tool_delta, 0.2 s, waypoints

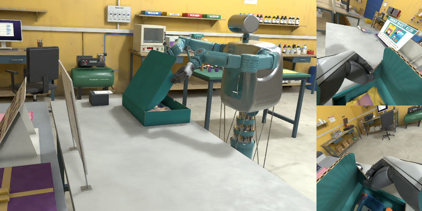R -54 316 2046, -59 54 -60, -56 26 79, 1, tips 15 39 124, 21 56 126, 4 54 125. L 94 316 1678, -85 53 1, -15 -26 95, 0, tips 16 -37 124, 21 -54 126, 4 -52 125. Base. Camera 568, 1 27 96, 100 -5 0

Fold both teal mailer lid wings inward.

R476500500503511495499t496511496i499493497m500494497 L475504500497510505499t496486495i500509498m500506497 B500499500
